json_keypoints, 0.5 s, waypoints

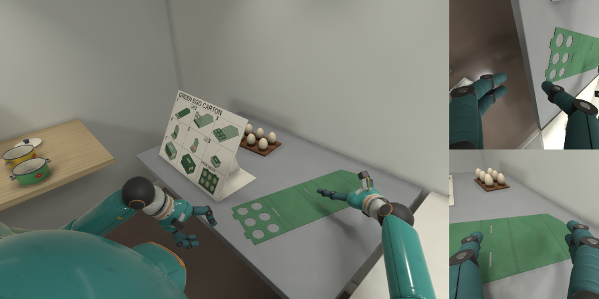R 719 -291 72, 82 45 -37, 52 -84 13, 126, tips 0 -75 146, 12 74 147, -12 74 147. L 403 54 66, 41 -37 -83, 61 -57 55, 54, tips 0 36 146, 12 -35 146, -12 -35 146. Base. Camera -14 -229 644, 76 36 -54, 40 -92 -6
{"right": {"points": [621.6, -344.3, 116.3, 681.3, -229.1, 62.4, 757.6, -352.2, 81.7], "thumb": [0.0, -75.0, 145.6], "index": [11.5, 73.7, 146.7], "middle": [-11.5, 73.7, 146.7]}, "left": {"points": [353.9, 99.3, 165.5, 425.3, 33.3, 86.0, 380.4, 75.7, 45.0], "thumb": [0.0, 36.3, 145.5], "index": [11.5, -34.9, 146.5], "middle": [-11.5, -34.9, 146.5]}, "base": [0.0, 0.0, 0.000]}

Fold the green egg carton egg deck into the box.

{"right": {"points": [643.6, -326.5, 69.2, 704.2, -211.8, 15.4, 779.4, -335.6, 34.6], "thumb": [0.0, -74.9, 145.6], "index": [11.5, 73.6, 146.8], "middle": [-11.5, 73.6, 146.8]}, "left": {"points": [361.2, 92.1, 127.1, 432.1, 25.5, 47.6, 387.3, 68.5, 6.5], "thumb": [0.0, 36.6, 145.6], "index": [11.5, -35.0, 146.5], "middle": [-11.5, -35.0, 146.5]}}
